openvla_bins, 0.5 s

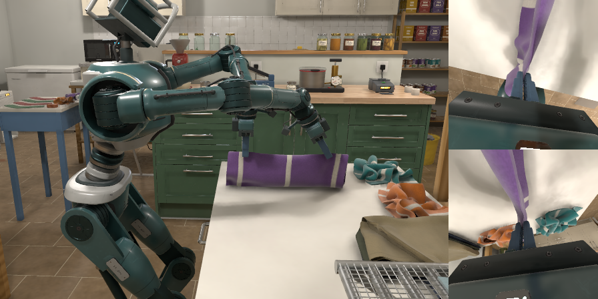R 337 14 1332, 51 82 27, 5 -34 94, 4. L 70 10 1347, 0 94 35, -5 35 -94, 4. Base. Camera 1312, 0 -96 -28

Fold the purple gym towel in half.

127 155 103 145 125 134 2 126 155 102 144 128 127 4 128 128 128
